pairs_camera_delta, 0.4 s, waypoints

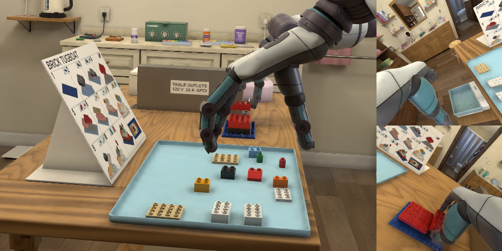R 159 -72 1906, -5 98 21, -99 -7 8, 36, tips 21 20 153, 22 97 155, 9 56 79. L 104 19 923, -3 97 23, 100 2 8, 119, tips 22 14 152, 30 -130 154, 6 -130 154. Base. Camera 438, 4 -97 -23

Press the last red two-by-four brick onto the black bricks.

R: position x=+0 y=+2 z=+5 rotation rx=+0.3 ry=+0.5 rz=+0.2 grip=-15 thumb thumb_x=+2 thumb_y=+31 thumb_z=-7 index index_x=+4 index_y=-31 index_z=-6 middle middle_x=+0 middle_y=-1 middle_z=+1 | L: position x=+0 y=+0 z=+0 | base forward=+0 left=+0 turn_left=+0.0
